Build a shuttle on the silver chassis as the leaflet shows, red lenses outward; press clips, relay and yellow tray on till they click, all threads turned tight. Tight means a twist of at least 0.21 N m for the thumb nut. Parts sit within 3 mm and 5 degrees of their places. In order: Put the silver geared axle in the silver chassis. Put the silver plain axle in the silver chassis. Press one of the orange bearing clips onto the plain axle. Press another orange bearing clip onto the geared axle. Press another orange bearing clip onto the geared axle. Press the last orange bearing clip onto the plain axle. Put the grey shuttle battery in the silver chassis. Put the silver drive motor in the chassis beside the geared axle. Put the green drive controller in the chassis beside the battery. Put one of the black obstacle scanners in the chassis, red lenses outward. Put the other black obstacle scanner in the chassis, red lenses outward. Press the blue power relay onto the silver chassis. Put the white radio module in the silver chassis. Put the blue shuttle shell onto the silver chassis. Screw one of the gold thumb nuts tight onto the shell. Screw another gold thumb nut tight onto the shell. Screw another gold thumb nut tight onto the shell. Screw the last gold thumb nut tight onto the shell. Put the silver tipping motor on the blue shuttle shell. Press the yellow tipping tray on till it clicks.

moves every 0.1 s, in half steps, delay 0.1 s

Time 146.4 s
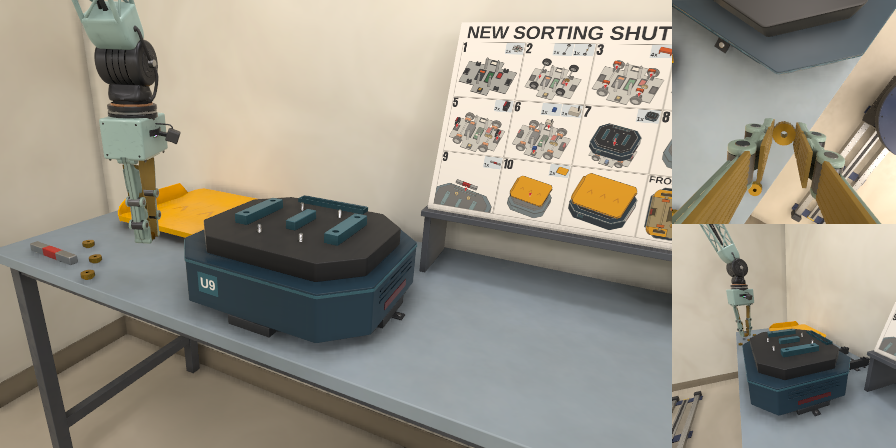C520 R402587479499600501500501400028e397405412

R609442485498450496500
R611448484498450496500
R615456484500450497500
R618462484500450497500
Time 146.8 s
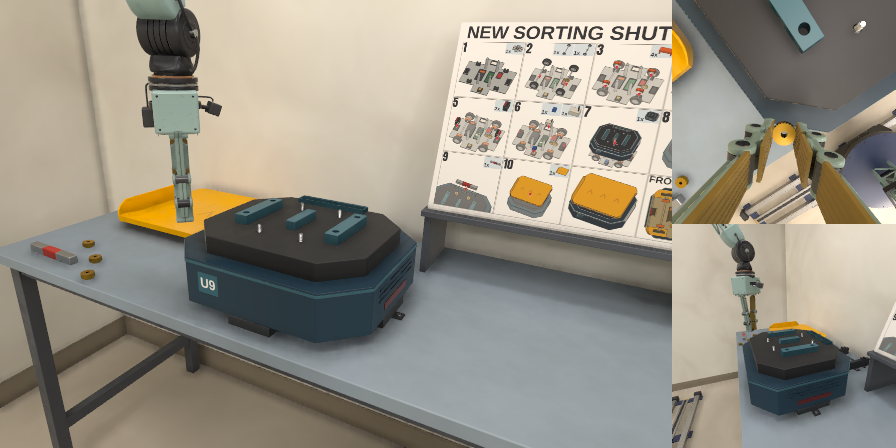C520 R425575476499600501537501407028e410399403

R621468483500450497500
R618476484498450496500
R601492487498458496500
R580506489498468496500
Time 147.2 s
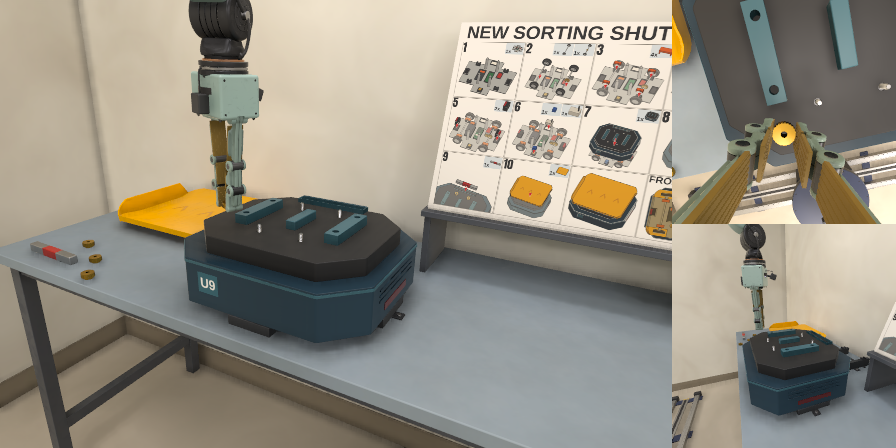C520 R449568473498600501569502428028e423397397

R552520493501480496500
R527524497
R508518499
R500506500
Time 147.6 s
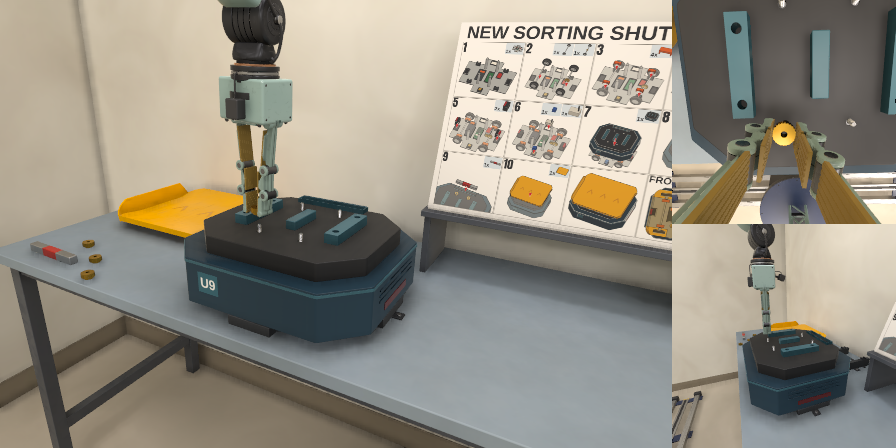C520 R462570471499600500580501440028e430400397

hold
hold
R500512500
R502524501
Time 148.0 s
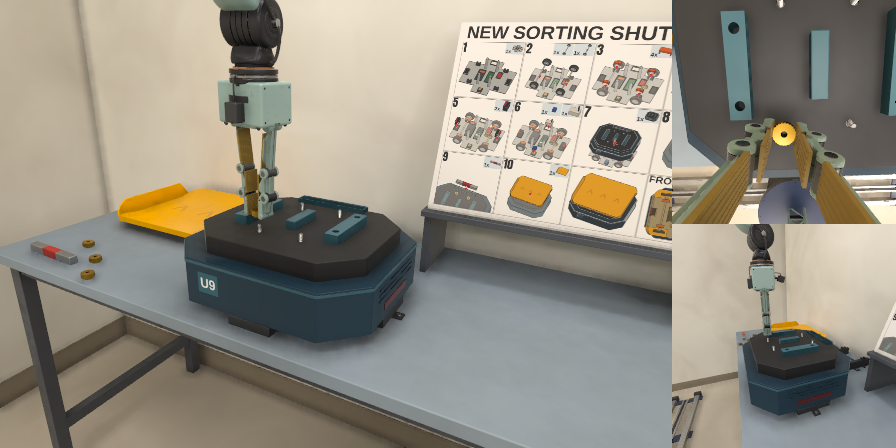C520 R462571471500600500580500439028e430400398

R502528501
R500522500
R498518499
R498524499
